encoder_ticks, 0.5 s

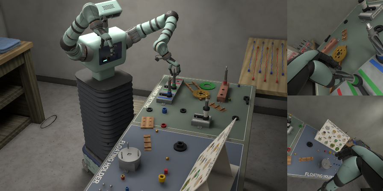R joints 120 63 -58 51 123 -123 57, 579 -330 1366, 0 0 -100, 100 0 0, 81, tips 13 -10 103, 18 89 104, 3 90 105. L joints 120 66 -111 119 97 -89 138, 501 213 1028, 0 0 -100, -85 -53 0, 11, tips 13 -27 104, 21 -50 105, 5 -50 105. Torso joints 247. Base. Camera 1864 -1148 1952, -68 55 -49, 64 77 -3
3414,2765,1389,2625,3448,653,2692,81,13,-10,103,18,89,104,3,90,105,3418,2799,782,3404,3151,1039,3623,11,13,-27,104,21,-50,105,5,-50,105,247,0,0,2048

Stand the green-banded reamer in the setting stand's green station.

3414,2765,1389,2625,3447,654,2692,81,13,-10,103,18,89,104,3,90,105,3419,2799,782,3404,3152,1038,3622,15,13,-26,104,20,-53,106,5,-53,106,247,0,0,2048
